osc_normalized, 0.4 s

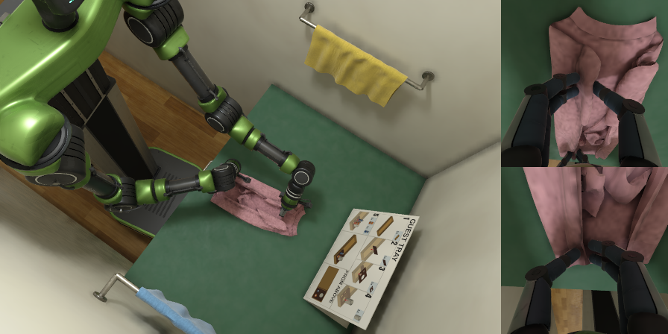R 398 69 826, 0 0 -100, 0 -100 0, 11, tips 0 -15 145, 12 14 146, -12 14 146. L 644 62 835, 0 0 -100, 0 -100 0, 14, tips 0 16 145, 12 -15 146, -12 -15 146. Base. Camera 537 -327 2170, -6 34 -94, 91 40 9

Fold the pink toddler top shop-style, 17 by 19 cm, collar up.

[0.001, -0.037, -0.003, 0.000, 0.000, 0.000, 0.55, 0.000, -0.027, -0.001, 0.000, 0.032, -0.001, 0.000, 0.031, -0.001, -0.001, -0.036, 0.002, 0.000, 0.000, 0.000, 0.51, 0.000, 0.026, -0.002, 0.000, -0.029, -0.001, 0.000, -0.032, -0.001, 0.000, 0.000, 0.000]
